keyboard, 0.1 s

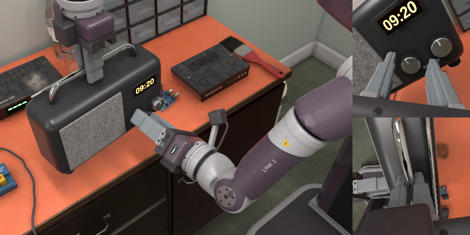R -145 456 533, -4 100 -2, -72 -1 70, 12. L -55 575 528, -72 -1 70, 48 71 51, 43. Camera 741, 0 73 68, 100 0 0

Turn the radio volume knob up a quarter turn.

R> d1 r1 x12 L> a1 r1 w2
